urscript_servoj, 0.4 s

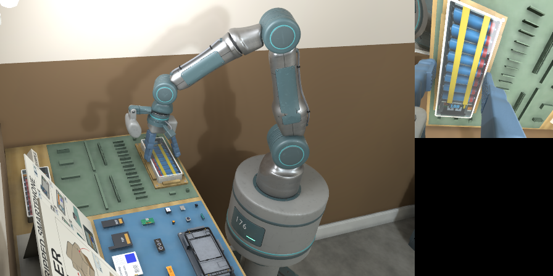R joints 40 10 121 5 41 69, 387 -286 38, 14 -5 -99, 92 -38 15, 84. Torso joints 36. Base. Camera 1198 658 958, -63 -55 -55, -71 69 13
servoj([0.7043, 0.1831, 2.1080, 0.0810, 0.7122, 1.1972])
rq_move(17)
set_torso([0.036])
set_base([0.000, 0.000, 0.0000])

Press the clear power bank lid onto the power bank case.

servoj([0.7044, 0.1658, 2.0920, 0.0715, 0.7572, 1.2058])
set_base([0.000, 0.000, 0.0002])
